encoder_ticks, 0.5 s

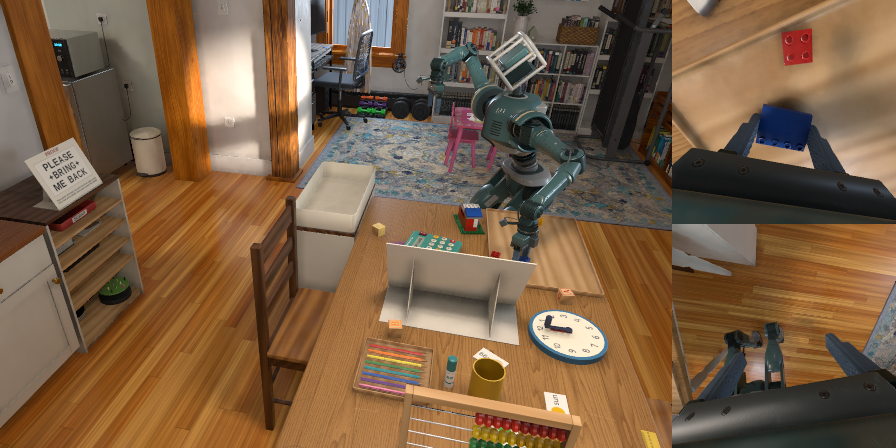R joints -7 129 31 123 -47 84 -136, 321 -266 1054, 0 0 -100, 0 -100 0, 110. L joints 87 95 -109 64 -80 71 -87, 271 708 767, -1 0 -100, -82 -58 1, 63. Torso joints 305. Base. Camera 1164 2108 1768, -13 -86 -49, -99 14 1
1963,3519,2395,3442,1513,3004,497,110,3040,3124,803,2777,1137,2852,1058,63,305,0,0,2048

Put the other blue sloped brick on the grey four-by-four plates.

1962,3518,2394,3443,1512,3003,498,110,3174,3202,891,2959,1005,3041,1125,52,306,0,0,2048
